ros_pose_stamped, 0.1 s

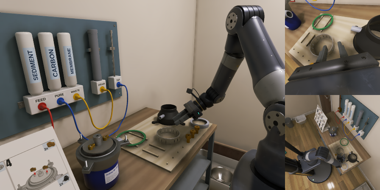R 482 -128 75, 62 54 -57, 66 -75 1, 36. Base. Camera 100 582 457, 61 -73 -29, -77 -63 -4
pose: {position: {x: 0.4821, y: -0.1279, z: 0.0753}, orientation: {x: -0.829, y: -0.313, z: -0.435, w: 0.160}}
gripper: {position: 0.0357}
base: {forward: 0.0000, left: 0.0000, turn_left: 0.000}

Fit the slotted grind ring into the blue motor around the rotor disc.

pose: {position: {x: 0.4817, y: -0.1277, z: 0.0758}, orientation: {x: -0.829, y: -0.313, z: -0.435, w: 0.160}}
gripper: {position: 0.0157}
base: {forward: -0.0001, left: 0.0000, turn_left: 0.000}
